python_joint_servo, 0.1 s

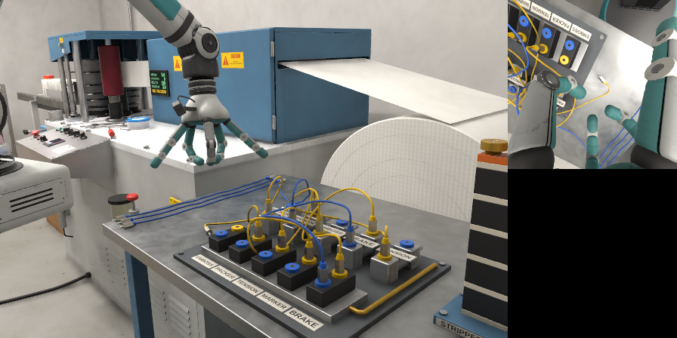R joints 23 13 120 -14 52 -57, 427 -206 963, -15 -15 -98, 71 68 -21, 40, tips 0 -29 133, 113 -37 129, 16 23 132, -16 23 133, -113 -37 129. Torso joints 654. Base. Camera -288 -756 1189, 82 50 -26, 51 -86 -3
arm.servo_j([0.397, 0.223, 2.101, -0.248, 0.910, -0.999])
arm.gripper.move(0.040)
arm.move_thumb(0.000, -0.029, 0.133)
arm.move_index(0.113, -0.037, 0.129)
arm.move_middle(0.016, 0.023, 0.132)
arm.move_ring(-0.016, 0.023, 0.133)
arm.move_little(-0.113, -0.037, 0.129)
torso.move(0.654)
base.move(0.000, 0.000, 0.000)

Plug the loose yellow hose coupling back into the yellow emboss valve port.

arm.servo_j([0.341, 0.303, 2.149, -0.323, 0.807, -0.963])
arm.gripper.move(0.041)
arm.move_thumb(0.000, -0.029, 0.132)
arm.move_index(0.113, -0.037, 0.130)
arm.move_middle(0.017, 0.023, 0.133)
arm.move_ring(-0.017, 0.023, 0.133)
arm.move_little(-0.112, -0.037, 0.129)
